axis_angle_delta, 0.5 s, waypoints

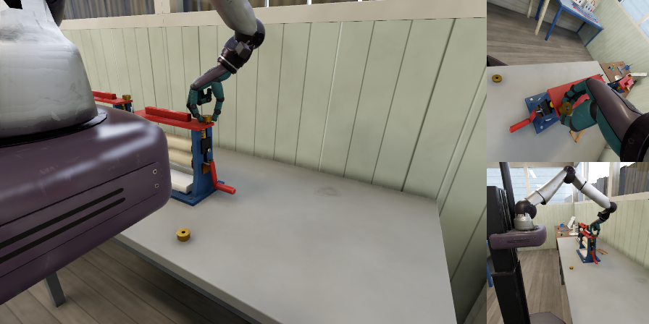R 525 175 229, 1 0 -100, -61 79 0, 21, tips 13 28 124, 24 63 125, 6 64 124, -10 40 60, -21 40 54. Base. Camera -15 -265 397, 79 47 -40, 52 -85 2

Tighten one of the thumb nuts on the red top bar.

position: 0.0 0.1 0.1; rotation: 0.01 0.01 -1.00 64.5; gripper: 0.7; thumb: 0.5 2.1 -0.6; index: -0.2 -0.9 -0.3; middle: 0.0 -0.7 -0.3; ring: 0.0 0.1 -0.3; little: 0.0 0.2 -0.3
base: 0.0 0.0 0.0
